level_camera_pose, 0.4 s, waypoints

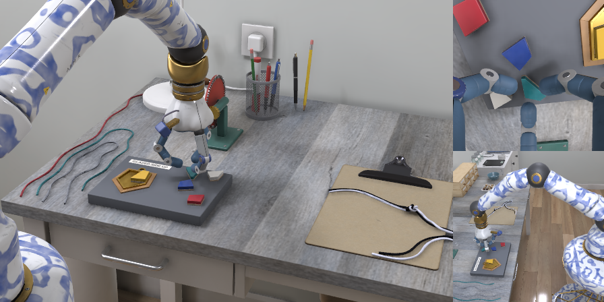R -65 681 1292, 0 100 0, -52 0 85, 26, tips 0 -22 133, 18 10 133, -18 11 133. Base. Camera 1483, 0 45 89, 100 -1 0
R484670573500600500448500585026t500500500i500500500m500500500 B500500500

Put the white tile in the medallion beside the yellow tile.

R496672574500600500416500554027i501500500m499500500
